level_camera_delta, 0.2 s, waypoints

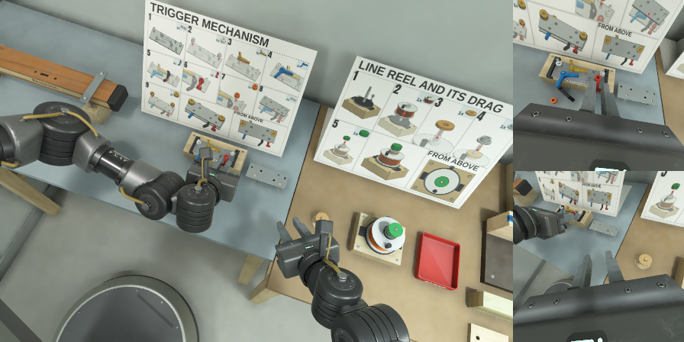R 134 697 187, -22 64 73, 96 0 29, 26. L -11 769 358, 23 62 75, 96 0 -30, 11. Base. Camera 843, 8 91 41, 100 -9 0

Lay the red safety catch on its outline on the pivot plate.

R500500500 L500502500500500500490 B500500500
